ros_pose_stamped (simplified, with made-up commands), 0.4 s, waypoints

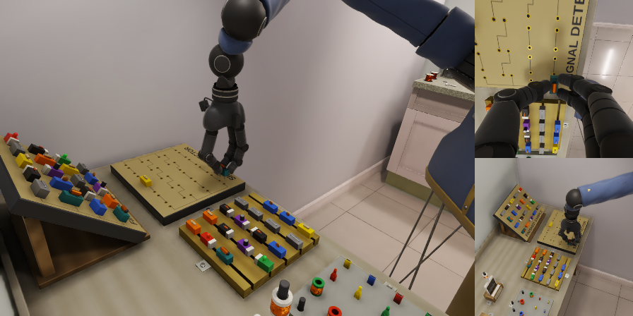R 736 -41 858, -1 0 -100, -69 -73 1, 9, tips 0 -16 175, 15 16 177, -15 16 177. Base. Camera 667 663 1261, 4 -88 -47, -99 -8 7
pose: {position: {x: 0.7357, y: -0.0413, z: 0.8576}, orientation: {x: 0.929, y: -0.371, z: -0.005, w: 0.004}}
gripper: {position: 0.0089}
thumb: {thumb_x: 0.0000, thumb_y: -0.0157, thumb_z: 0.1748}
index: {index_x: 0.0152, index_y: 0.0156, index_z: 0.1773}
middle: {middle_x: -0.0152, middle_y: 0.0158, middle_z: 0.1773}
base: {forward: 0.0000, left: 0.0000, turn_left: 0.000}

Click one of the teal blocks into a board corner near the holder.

pose: {position: {x: 0.7362, y: -0.0420, z: 0.8488}, orientation: {x: 0.928, y: -0.372, z: -0.001, w: 0.008}}
gripper: {position: 0.0000}
thumb: {thumb_x: 0.0000, thumb_y: 0.0206, thumb_z: 0.1526}
index: {index_x: 0.0152, index_y: -0.0143, index_z: 0.1616}
middle: {middle_x: -0.0152, middle_y: -0.0141, middle_z: 0.1617}
